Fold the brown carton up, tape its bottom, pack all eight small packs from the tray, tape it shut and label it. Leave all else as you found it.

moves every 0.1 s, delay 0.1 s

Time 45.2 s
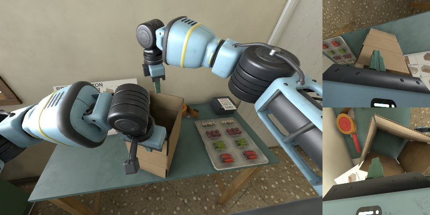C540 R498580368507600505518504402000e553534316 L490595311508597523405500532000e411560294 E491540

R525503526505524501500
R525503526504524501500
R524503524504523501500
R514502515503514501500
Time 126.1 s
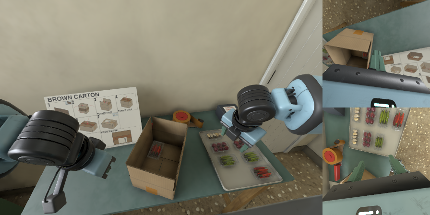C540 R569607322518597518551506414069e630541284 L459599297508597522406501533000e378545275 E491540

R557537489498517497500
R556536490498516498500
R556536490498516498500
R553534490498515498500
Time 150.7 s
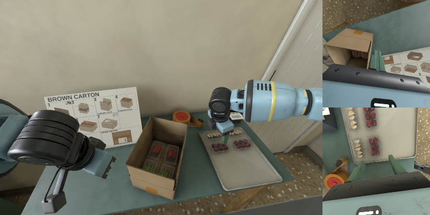C540 R569628346527596503519498402069e613548302 L459599297508597523406500533000e378545275 E491540

R508507503
hold
hold
R499500500
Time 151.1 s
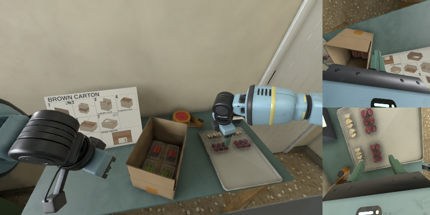C540 R573632347528596503513500401069e614551301 L459599297508597522406500533000e379545275 E491540

hold
R500510500
R499526500
R499537500
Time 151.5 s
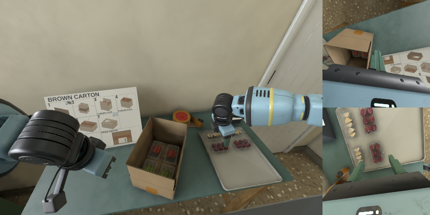C540 R573635348528596503513500401069e614552301 L459599297508597522406500533000e379545275 E491540

R500536501
R500531500
R499525500
R500517500501500501486
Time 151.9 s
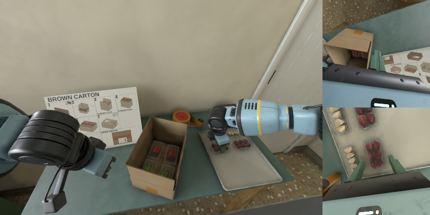C540 R573650347528596503513499401069e611559303 L459599297508597522406500533000e378545275 E491540

hold
R500502500
hold
R500494500
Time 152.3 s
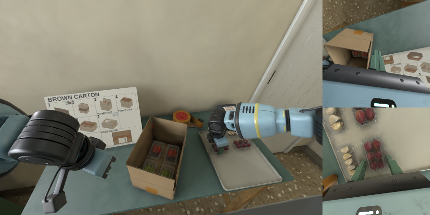C540 R573653348527596504513500401058e610562303 L459599297508597523406500533000e378545275 E491540

R500482500e504488500
R499465500e507480498
R498450499500499500500e510476495
R492443499500496500500e508475495
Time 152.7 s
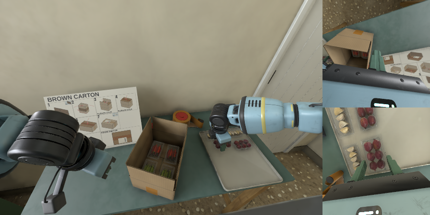C540 R572642347527596504514501401058e612557302 L459599296508597522406500533000e378545275 E491540

R482446496500492500500e503477498
R470450495501488501500e496478503
R460453494502484501500e490479506
R455457493502481502500e485481509
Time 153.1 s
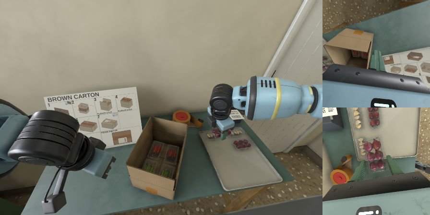C540 R563619346525596510528503404058e614546301 L459599296508597522406501533000e378545275 E491540

R453461493502480502500e482482510
R453471492502480502500e479486512
R450476492503479502500e476487512
R447485491502477502500e471491514
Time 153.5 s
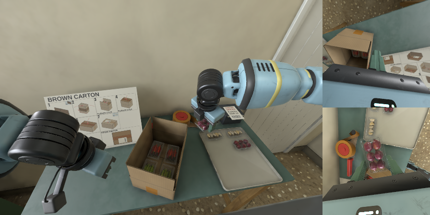C540 R542603342518596520555507417058e606538306 L459599297508597522406500533000e378545275 E491540

R444491491503476503500e469494514
R443498490503476503500e468499514
R443500490503476503500e466500513
R444501490503477503500
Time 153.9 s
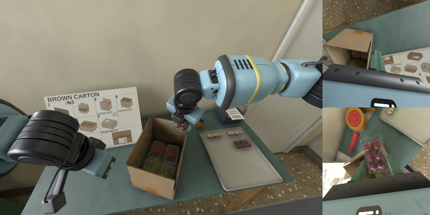C540 R518600338505596528581512443058e593536312 L459599296508597522406500533000e379545275 E491540

R443501490503477503500
R456501492502482502500
R480501496501491501500
hold
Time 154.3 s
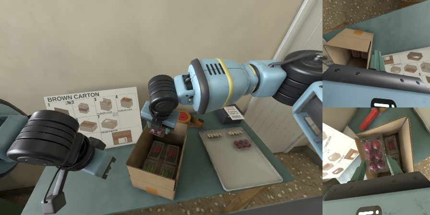C540 R497600334494595531594516469058e578537316 L459599296508597522406500533000e379545275 E491540

R501499500
hold
R499514502501500501500
R497539505501500502500
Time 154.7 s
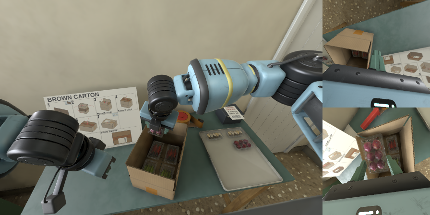C540 R497600334493595531594517470058e577537316 L459599296508597522406500533000e378545275 E491540

R497558507501500502500e495531503
R496562508501500503500e494533502
R496556508501500503500
R497551505501500502500
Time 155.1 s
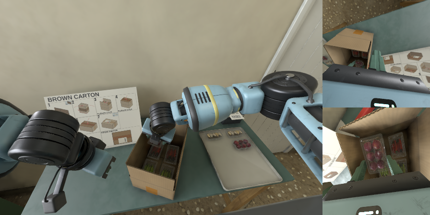C540 R495625337489594532593521470058e575549317 L459599297508597522406500533000e378545275 E491540

R497540505501500502500
R498529504501500502500
R499517502501500501510
R500508500500500500508
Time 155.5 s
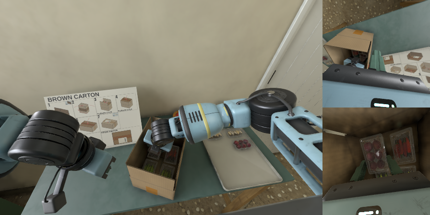C540 R494641339487593533592524470058e573561317 L459599297508597522406500533000e378545275 E491540

R500502500500500500500
hold
R501490499
R502473496500500499500
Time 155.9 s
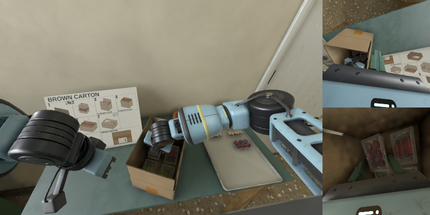C540 R494642339487593533592524470066e573562317 L459599297508597522406500533000e379545275 E491540

R503455494499500498500e505470502
R504442493499500497500e506462501
R505436492499500497500e507460499
R506435492498501497500e507461497
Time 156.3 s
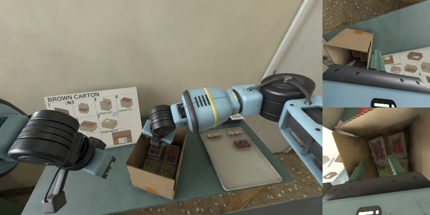C540 R495620337489594533593521470066e575550318 L459599297508597522406500533000e379545275 E491540

R518446496498504497500e514468495
R537466502498510497500e528479491
R555484507497516497500e539490488
R565493511497519498500e546496484
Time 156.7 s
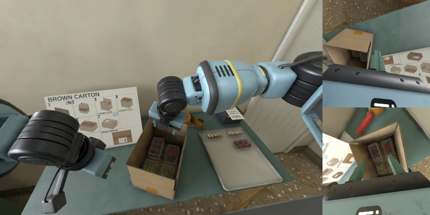C540 R507601336497595531590516460066e583537315 L459599297508597522406501533000e379545275 E491540

R568499511497520498500e547501482
R568498511497521498500e545501479
R568501511497521497500e541502477
R567505511498520497500e537505476
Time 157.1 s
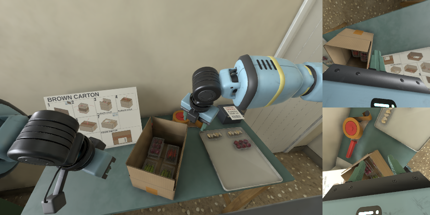C540 R537600341508596526574512434066e603536307 L459599296508597522406501533000e378545275 E491540

R564511511498519498500e533508477
R562519510497519498500
R560526509497518497500
R558532509498517497500
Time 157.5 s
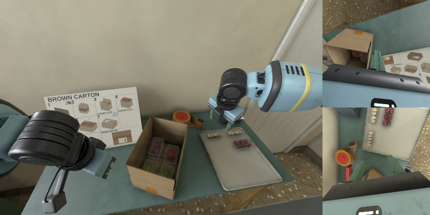C540 R565606346518597518552506415066e618540297 L459599297508597522406501533000e378545275 E491540

R556536509498517498500
R555537509498517498500e512512488
R556538509498517498500e508511491
R555537509499517498500e506512494
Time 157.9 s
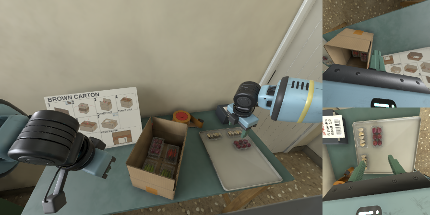C540 R589622349525596509528502404066e625547290 L459599297508597522406500533000e378545275 E491540

R543529506499513498500
R520514502
hold
hold
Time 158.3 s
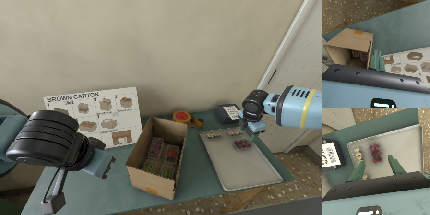C540 R604632351528596504513500401066e627551288 L459599296508597523406500533000e378545274 E491540

hold
hold
R499518501
R498535502
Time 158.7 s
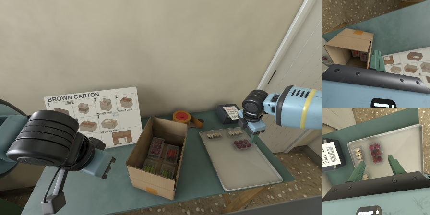C540 R604632351528596504514500401066e627551288 L459599296508597522406500533000e378545275 E491540

R499539501
R500533501
R500527500
R500522500500500500489
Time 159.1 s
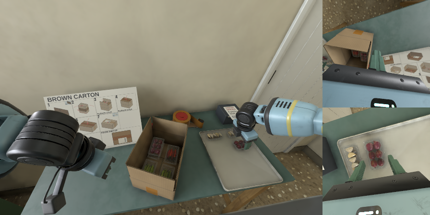C540 R603648351528596503514500401066e624557292 L459599296508597522406500533000e379545274 E491540

R500512500
R500504500
hold
R500500500e499496500
R500489500
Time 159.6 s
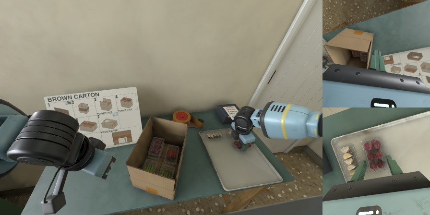C540 R603652352528596504514500401058e622559293 L459599296508597522406500533000e379545275 E491540

R500474500
R499457499
R495445499500499500500
R484445496500495500500
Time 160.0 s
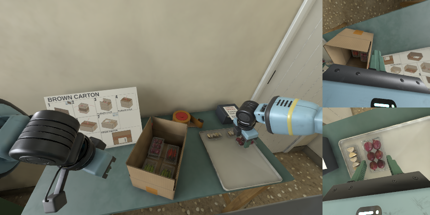C540 R603642352528596504514500401058e625555291 L459599297508597522406501533000e378545275 E491540

R472450494499491499500e501480500
R460455492498487498500e493480508
R451460490497484498500
R448462490497483498500
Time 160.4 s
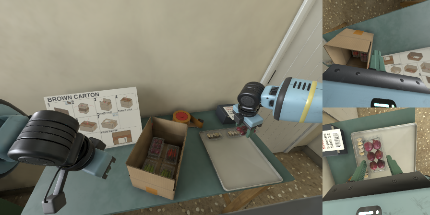C540 R592620349528596506526499404058e626546290 L459599296508597522405501533000e378545275 E491540

R447465489497483498500
R446470489498483498500e476483520
R445477489497482498500e471483522
R442485488497481498500e466487523
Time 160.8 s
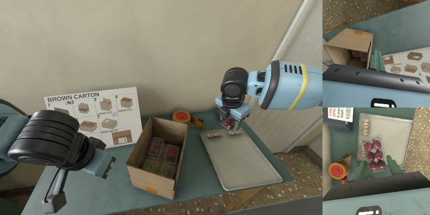C540 R569604345529595511550494414058e617539298 L459599297508597522406500533000e378545275 E491540

R440491488497480498500e461491524
R439496487497480498500e457494524
R438501486497480498500e453497523
R437501488498480498500e450497520
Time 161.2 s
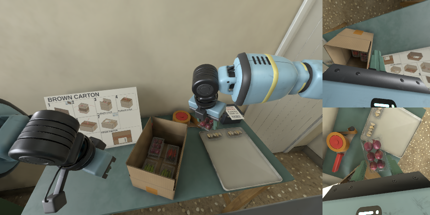C540 R543600339528595515574488433058e600535308 L459599297508597522405500533000e378545275 E491540

R437501487497479498500e447498516
R437502486497479498500e445500513
R441501488498481499500e448500508
R464502492499488499500
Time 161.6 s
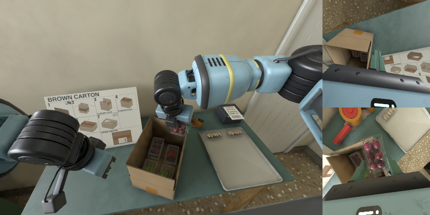C540 R515600333526594520590483460058e576534316 L459599297508597523406500533000e379545275 E491540

R488500498500496500500
hold
R502500501
hold
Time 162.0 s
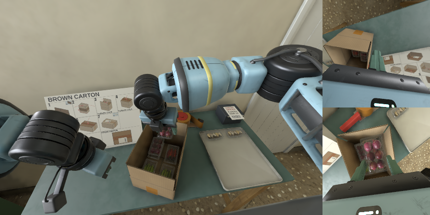C540 R506601331525594521594482470058e568534317 L459599297508597522406500533000e378545275 E491540

hold
R503526502500500499500
R507552503499500498500
R510563504499500497500
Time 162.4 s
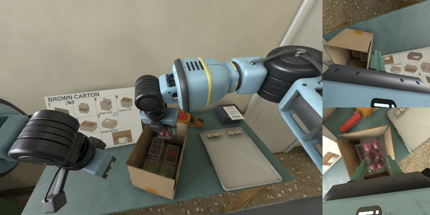C540 R506605332525594522594482470058e568537318 L459599297508597523406500533000e379545275 E491540

R508560504499500497500e494530502
R507554502499500498500
R506545502500500498500
R505533502
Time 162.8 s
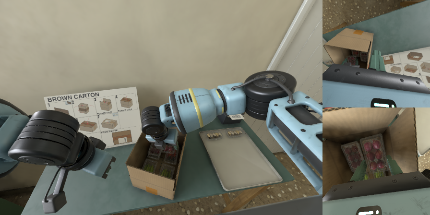C540 R510631333529594519593477470058e566551318 L459599297508597522405500533000e379545275 E491540

R503523501500500499508
R501512501
hold
hold
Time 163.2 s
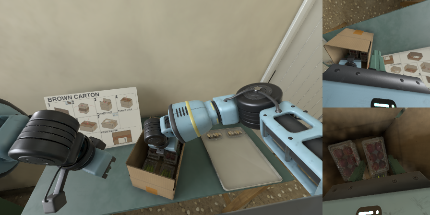C540 R511642334531593519592476470066e564558318 L459599297508597522406500533000e378545275 E491540

R500497500
R498483499500500501500
R496465498500500502500
R493450497501500502500e506469501
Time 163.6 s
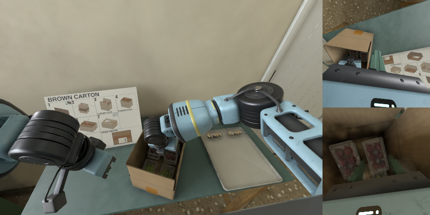C540 R511639334530593519592476470066e565556318 L459599297508597522406501533000e378545275 E491540

R492441496501500502500e505464500
R491436496501500503500e506464498
R495439498500502503500e508467496
R511455505500508504500
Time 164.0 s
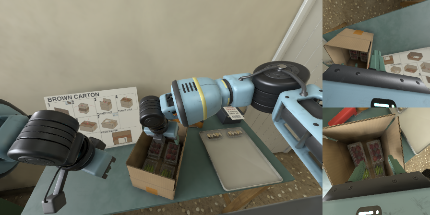C540 R508614332526594521593481470066e568541318 L459599296508597522406501533000e379545275 E491540

R529474514500514505500
R544489522500520505500
R552496525500523506500
R554500526500524506500e546504487
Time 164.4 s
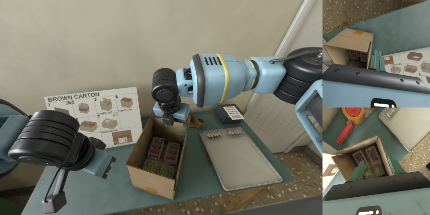C540 R518600338524596517587487452066e581535315 L459599297508597522406501533000e379545275 E491540

R553503526500524506503e542504485
R551509525500524506500e537508486
R549518524500523506500e531513487
R547527524500521505500e526517488
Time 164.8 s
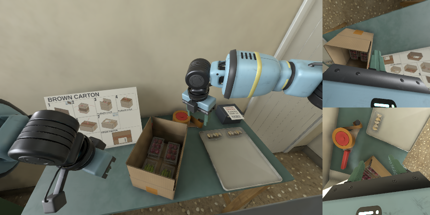C540 R541602349519598509564494424069e599538309 L459599297508597523406501533000e378545275 E491540

R545531523500520505500e521517489
R544540521500520505500e516521492
R543542522501519505500e513521493
R543543522501519505500
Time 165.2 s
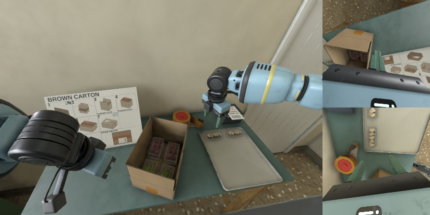C540 R561616359512599503537498407069e609546305 L459599297508597522406501533000e378545275 E491540

R540540520500518504500
R524524513500511502500
R507507504
R499499500501500500500
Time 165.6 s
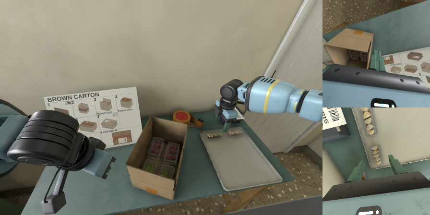C540 R577632366507600500513499401069e611554303 L459599296508597522406500533000e378545274 E491540

hold
hold
hold
R498518501
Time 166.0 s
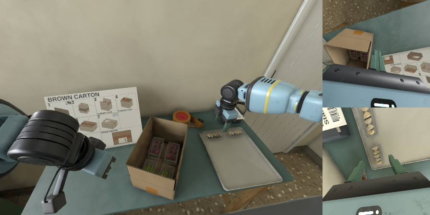C540 R577632367507600501513500401069e611554303 L459599296508597522406500533000e379545275 E491540

R497535501
R498540500
R499533501e492513503
R499527500e492510503
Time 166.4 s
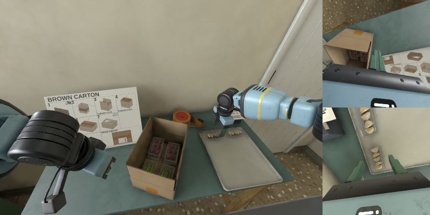C540 R577642367507600501513500401069e609560304 L459599296508597522406501533000e379545275 E491540

R500522499500500500486
R500512500
R500505500
hold
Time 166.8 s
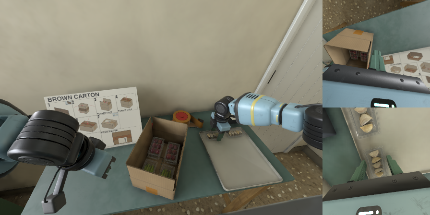C540 R576652367507600501513500401059e606564305 L459599297508597523406500533000e379545275 E491540

R500501500
R500491500
R500477500
R500457500
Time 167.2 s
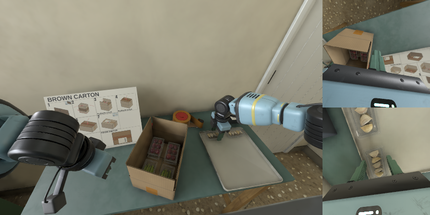C540 R576650366507600501513500401058e606563305 L459599296508597522406501533000e378545274 E491540

R497446498500499500500e512473495
R488445493501495501500e511472495
R478451488501491501500
R467457483501488501500
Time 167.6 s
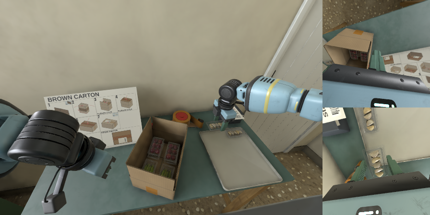C540 R573628365506600503519501402058e611553303 L459599297508597522406500533000e378545275 E491540

R459460479501485501500
R456462477502483502500
R455464476502483502500e494483503
R454470475501483502500e489483506
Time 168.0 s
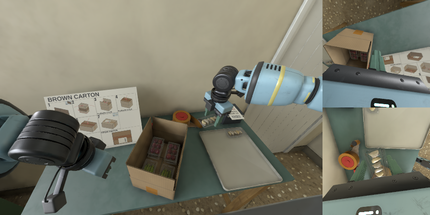C540 R555610356503600507541505409058e612546302 L459599297508597522406501533000e379545275 E491540

R452476474501482502500
R450484473502481502500
R448489473502480502500
R446495472502479502500e474495514
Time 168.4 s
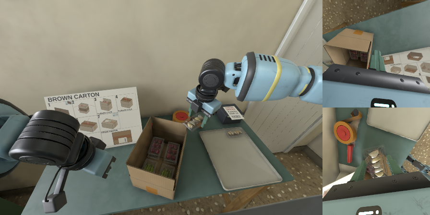C540 R534601344498599510564509424058e606541306 L459599297508597522406500533000e378545275 E491540

R445500471502479502500e470496515
R445502470502479503500e466498515
R445502470502479503500
R445501470503479503500
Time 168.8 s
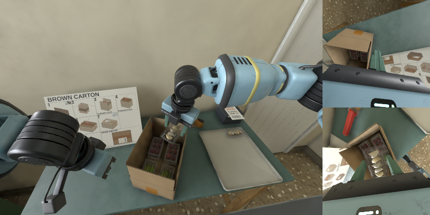C540 R510600331491599512585514448058e593539312 L459599296508597522406500533000e379545275 E491540

R449501472503480502500
R468501483501488501500
R489500494500496501500
hold
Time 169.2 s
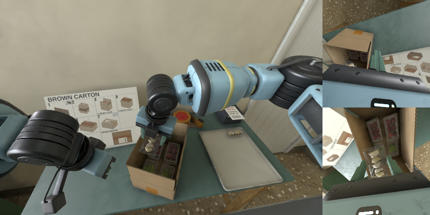C540 R493601322487598512594517470058e578540317 L459599296508597522406501533000e379545275 E491540

hold
hold
hold
R496526500501500501500e497512501
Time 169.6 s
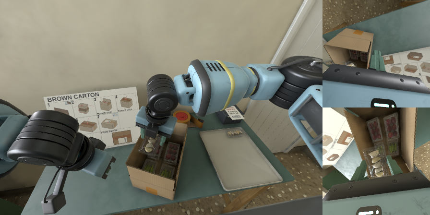C540 R493600321486598512594517470058e577540317 L459599296508597522406500533000e379545275 E491540

R494553499501500502500e494527503
R493563497501500503500e493535503
R492561497501500503500e493536501
R493553497501500503500e492532499
